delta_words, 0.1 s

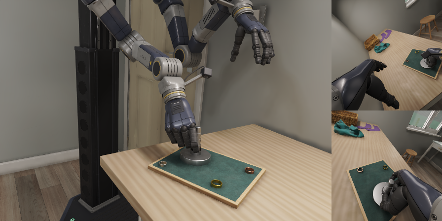R 96 287 613, 37 93 -1, -4 0 -100, 12, tips 18 28 107, 18 64 108, 6 45 63, -10 43 56, -22 42 51. L 245 63 788, -4 99 -10, -41 7 91, 96, tips 15 12 123, 21 -106 124, 4 -106 125, -13 -107 122, -28 -104 102. Base. Camera 323, 2 29 96, 100 -6 0

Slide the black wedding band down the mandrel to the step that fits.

R right 1 down 1 tipaway 0 open 2t499498500i499502500m500500500r500500500l500500500 L right 0 tipaway 0 B500500500
